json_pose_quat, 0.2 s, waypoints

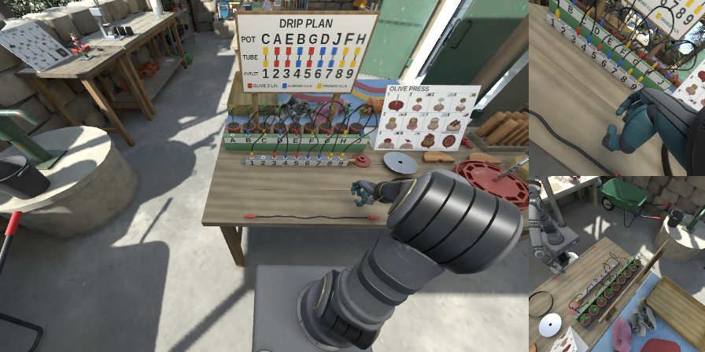R 395 -160 919, -1 20 -98, 100 1 -1, 11, tips 14 22 90, 14 56 92, 5 36 62. Base. Head 1 50. Camera 17 157 1492, 64 1 -77, 2 -100 0
{"arm": {"position": [0.395, -0.160, 0.919], "rotation": [0.075, -0.700, -0.707, -0.067], "gripper": 0.011, "thumb": [0.014, 0.022, 0.090], "index": [0.014, 0.056, 0.092], "middle": [0.005, 0.036, 0.062]}, "base": [0.000, 0.000, 0.000], "head": [0.019, 0.874]}

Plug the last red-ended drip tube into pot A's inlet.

{"arm": {"position": [0.395, -0.159, 0.919], "rotation": [0.074, -0.700, -0.707, -0.067], "gripper": 0.012, "index": [0.014, 0.057, 0.092], "middle": [0.005, 0.037, 0.061]}, "base": [-0.002, 0.020, 0.000]}
